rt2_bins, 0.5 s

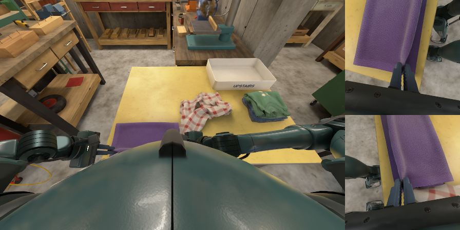R 262 -18 861, 22 59 -78, 96 1 27, 7. L 260 247 862, 25 -37 -89, -96 -1 -27, 6. Base. Head 0 54. Camera 102 0 1324, 58 0 -81, 0 -100 0

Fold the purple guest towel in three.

0 128 128 129 128 144 128 214 127 129 128 126 142 128 212 128 128 128 128 128
